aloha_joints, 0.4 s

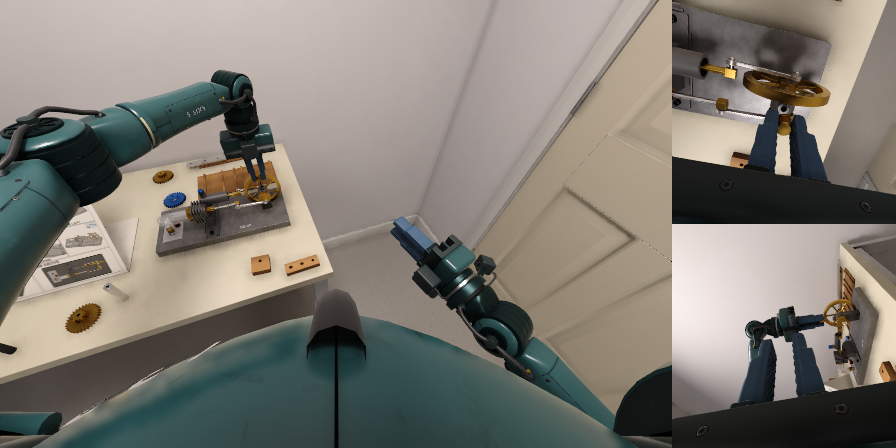R joints -21 34 -17 132 -139 4 -109, 396 -116 202, 81 58 7, 8 1 -100, 17. L joints 84 19 -91 45 -92 84 44, 623 200 139, 0 -1 -100, 31 -95 1, 13. Torso joints 458. Base. Head 0 50. Camera 106 0 561, 64 0 -77, 0 -100 0
[1.461, 0.339, -1.582, 0.788, -1.603, 1.465, 0.762, 0.12, -0.369, 0.589, -0.301, 2.297, -2.430, 0.075, -1.911, 0.16, 0.458, 0.000, 0.000, 0.000, 0.001, 0.874]

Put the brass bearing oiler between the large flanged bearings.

[1.449, 0.332, -1.588, 0.775, -1.610, 1.450, 0.763, 0.00, -0.368, 0.589, -0.302, 2.297, -2.429, 0.074, -1.911, 0.16, 0.458, 0.000, 0.000, 0.000, 0.002, 0.874]
